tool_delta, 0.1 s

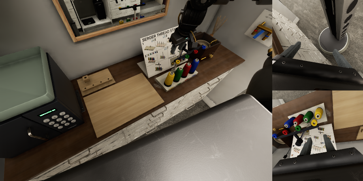R 219 401 527, 3 97 26, -88 15 -45, 39. L -214 711 -78, 65 75 17, -39 51 -77, 110. Base. Head -22 57. Camera 1621, 0 84 54, 100 0 0

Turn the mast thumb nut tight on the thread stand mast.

done
